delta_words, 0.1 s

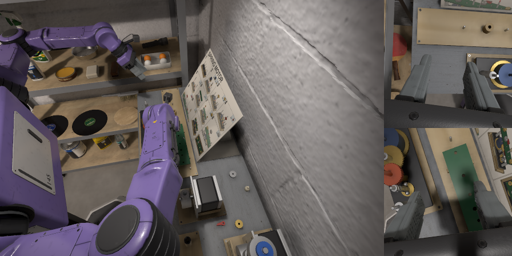R -103 581 448, -2 87 50, 100 1 3, 67. L -241 533 737, 50 87 3, 6 0 -100, 44. Base. Camera 721, -1 79 61, 100 2 0

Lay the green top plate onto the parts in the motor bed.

R right 31 down 48 away 1 tipaway 1 ccw 6 open 7 L right 0 B500500500
